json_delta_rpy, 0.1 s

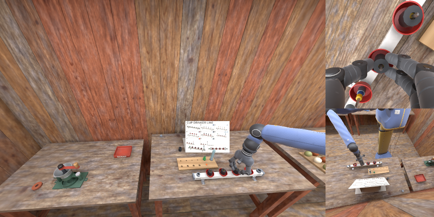R 476 -671 97, -2 2 -100, 96 28 -1, 19, tips 0 -22 176, 15 19 177, -15 21 178. Base. Camera 142 -32 887, 85 -20 -49, -23 -97 -1

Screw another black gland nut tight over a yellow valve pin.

{"arm": {"position": {"x": 0.1, "y": 0.5, "z": 0.8}, "rotation": {"roll": 0.0, "pitch": 0.0, "yaw": -10.2}, "grip": 0.03}}
